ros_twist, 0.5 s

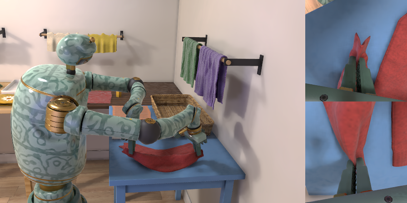R 677 -72 51, 26 10 -96, -34 94 1, 4. L 370 -33 51, 0 0 -100, 59 81 0, 4. Base. Camera 261 -1232 715, 15 93 -33, 99 -15 4

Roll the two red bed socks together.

right_twist: {linear: {x: -0.002, y: 0.013, z: 0.092}, angular: {x: 0.03, y: -0.08, z: 0.00}}
right_gripper: {position: 0.001}
left_twist: {linear: {x: 0.000, y: 0.014, z: 0.091}, angular: {x: 0.00, y: 0.00, z: 0.00}}
left_gripper: {position: 0.000}
cmd_vel: {linear: {x: 0.000, y: 0.000}, angular: {z: 0.000}}
